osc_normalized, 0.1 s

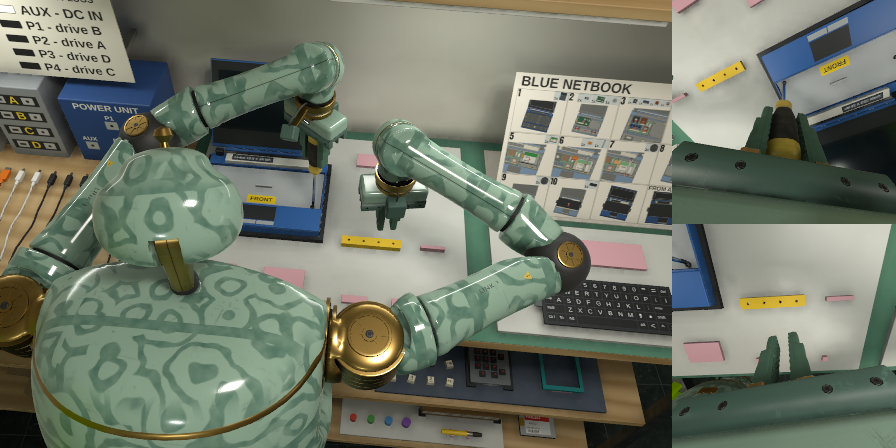R 411 -272 973, 5 1 -100, 17 -99 0, 13. L 517 -128 1022, 1 0 -100, 61 79 1, 29. Base. Camera -251 -205 1842, 60 2 -80, 8 -100 3

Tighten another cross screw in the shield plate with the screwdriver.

[0.000, 0.000, 0.000, 0.000, 0.000, 0.000, 0.77, 0.002, 0.004, 0.000, 0.004, 0.000, 0.306, 0.99, 0.000, 0.000, 0.000]
